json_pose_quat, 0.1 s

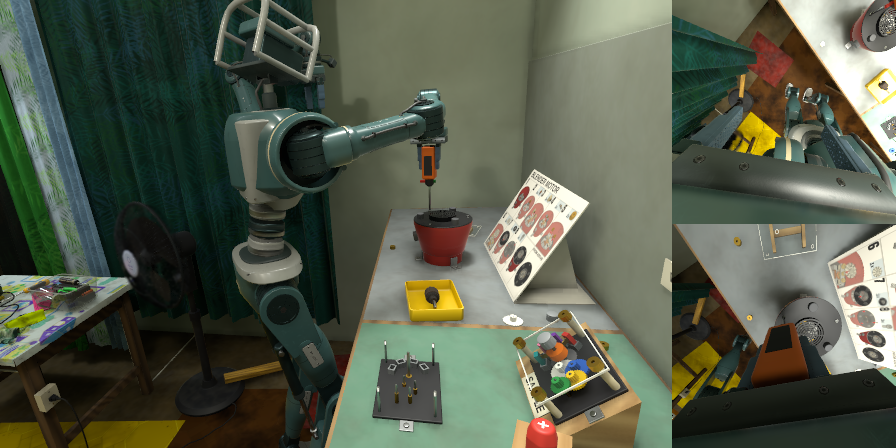R 536 8 305, 0 -1 -100, 67 -74 0, 42. L 247 252 523, 0 0 -100, 0 -100 0, 110. Base. Camera -230 -1073 541, 34 89 -30, 92 -38 -8
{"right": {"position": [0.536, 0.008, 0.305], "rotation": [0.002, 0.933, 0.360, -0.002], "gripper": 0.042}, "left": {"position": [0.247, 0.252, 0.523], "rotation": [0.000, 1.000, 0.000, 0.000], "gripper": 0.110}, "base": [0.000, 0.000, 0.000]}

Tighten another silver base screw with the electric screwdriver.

{"right": {"position": [0.536, 0.008, 0.298], "gripper": 0.032}}
